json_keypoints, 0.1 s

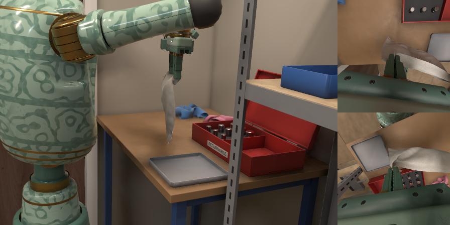R 389 -119 272, -1 -1 -100, 10 99 -1, 2. L 448 53 261, 0 0 -100, -24 -97 0, 3. Base. Camera -108 -1176 449, 40 88 -25, 92 -40 5
{"right": {"points": [389.7, -118.4, 391.7, 387.5, -130.0, 271.8, 389.8, -108.2, 271.7]}, "left": {"points": [448.3, 53.2, 381.3, 445.6, 41.6, 261.3, 451.1, 63.9, 261.3]}, "base": [0.0, 0.0, 0.000]}

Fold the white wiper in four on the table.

{"right": {"points": [418.8, -118.4, 400.7, 417.7, -129.2, 280.7, 418.8, -109.2, 280.6]}, "left": {"points": [455.8, 58.5, 394.9, 453.4, 45.9, 274.9, 457.2, 71.5, 274.9]}, "base": [0.0, 0.1, 0.000]}
